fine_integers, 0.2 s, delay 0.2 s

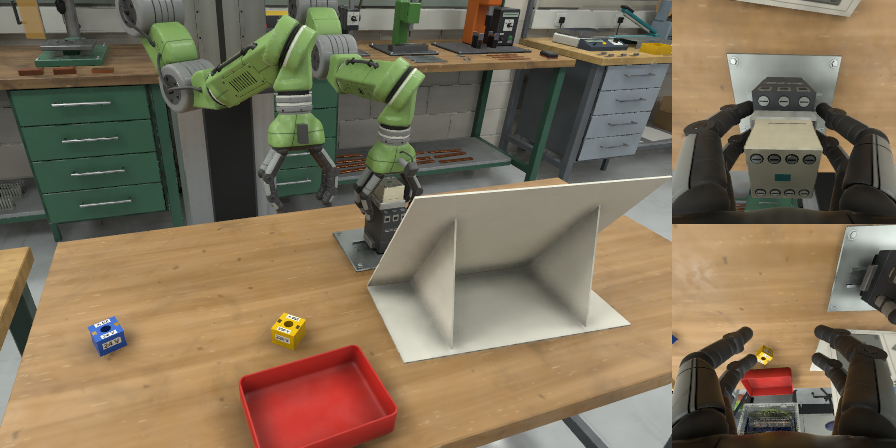R 527 -31 161, 22 -3 -98, 14 99 0, 68, tips 18 -42 146, 18 42 146, -18 42 146, -18 -42 146. L 510 167 89, 0 0 -100, -14 -99 0, 67, tips 18 43 146, 18 -39 147, -18 -39 147, -18 39 147. Base. Camera 1198 -315 536, -76 41 -50, 45 89 4
52667,-3108,16122,2006,29139,-187,6805,1842,-4209,14636,1842,4195,14629,-1842,4195,14629,-1842,-4196,14628,51011,16650,8927,-31334,2182,-13,6660,1844,4325,14633,1842,-3935,14672,-1842,-3935,14672,-1842,3932,14672,0,0,0

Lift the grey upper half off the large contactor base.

52652,-3110,16117,2006,29140,-192,6819,1842,-4228,14636,1842,4232,14630,-1842,4232,14630,-1842,-4232,14630,50968,16616,8957,-31342,2172,24,5254,1844,3500,14634,1842,-3297,14673,-1842,-3296,14673,-1842,3155,14674,0,0,0
